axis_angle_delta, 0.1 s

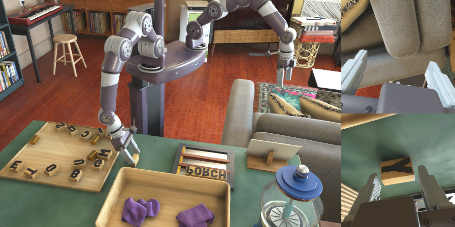R 234 -490 38, 43 22 -88, -45 89 1, 62. L 568 234 258, 15 0 -99, 0 -100 0, 94. Base. Camera 974 -1158 895, -53 66 -54, 77 64 3

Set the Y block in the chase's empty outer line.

right position: -0.3 -0.1 -0.5; rotation: 0.43 -0.90 -0.02 12.9
left position: 0.0 0.0 0.0
base: 0.0 0.0 0.0
